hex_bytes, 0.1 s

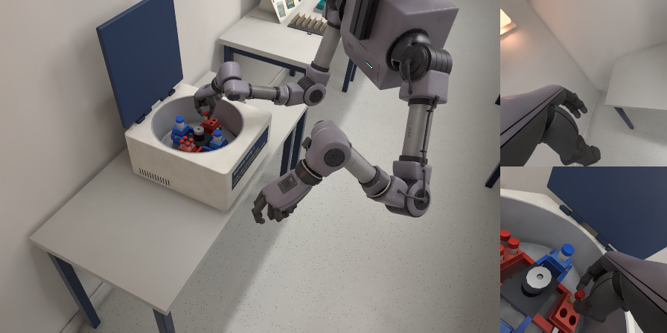R -138 993 1269, 2 100 2, -93 1 37, 7, tips 15 30 124, 21 59 126, 5 45 63, -12 43 55, -28 40 51. L 91 782 617, 0 100 -1, 95 0 32, 62, tips 15 -8 125, 24 -85 125, 5 -85 126, -11 -40 66, -27 -38 59. Base. Camera 1183, 3 71 70, 100 -4 0

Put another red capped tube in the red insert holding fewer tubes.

76E7FB72F804801851D9D7FD7CF80080783D8008008048207FD7FD8207FE7F981A8008008008008008005BD800800800800800800800800800800800800800800800800800800
